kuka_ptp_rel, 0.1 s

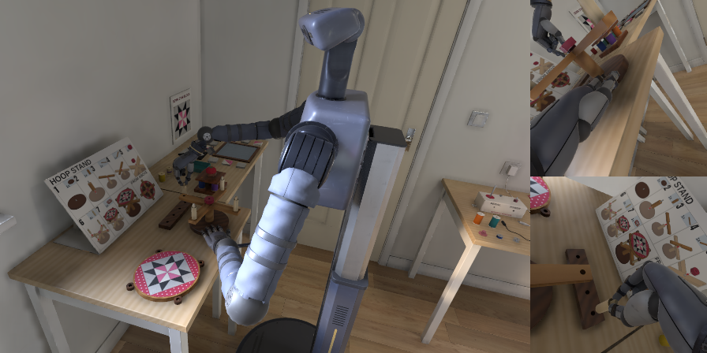R joints 45 42 -55 82 69 -51 -18, 595 -200 974, 1 0 -100, 70 71 0, 0, tips 15 38 124, 16 58 125, 7 44 65, -10 41 58, -21 41 52. L joints 11 32 -68 97 4 -18 22, 355 -11 824, 19 -26 -95, -54 78 -32, 30, tips 56 -104 74, 27 -144 97, 4 -153 102, -18 -145 97, -40 -124 84. Torso joints 870. Base. Camera 23 831 1650, 19 -86 -48, -96 -26 8

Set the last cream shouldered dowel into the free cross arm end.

R: PTP_REL {A1 1.09, A2 0.48, A3 0.34, A4 2.63, A5 -0.60, A6 -2.07, A7 2.56}
R: GRIP(0.6)
L: GRIP(15.1)
